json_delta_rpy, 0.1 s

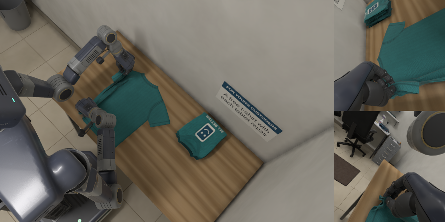R 298 94 835, 0 27 -96, 0 96 27, 0, tips 14 50 120, 22 58 126, 4 59 126, -13 51 122, -28 52 109. L 567 111 888, -3 21 -98, -32 92 21, 0, tips 20 -48 120, 23 -60 127, 5 -47 122, -12 -49 122, -28 -51 109. Base. Camera 100 -472 2163, 34 20 -92, 69 -71 10

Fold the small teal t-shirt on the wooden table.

{"right": {"position": {"x": -0.4, "y": -1.7, "z": 0.6}, "rotation": {"roll": 1.1, "pitch": 0.0, "yaw": 0.0}}, "left": {"position": {"x": -0.8, "y": -8.3, "z": 1.5}, "rotation": {"roll": 0.7, "pitch": 0.1, "yaw": -0.9}, "grip": 0.01}}
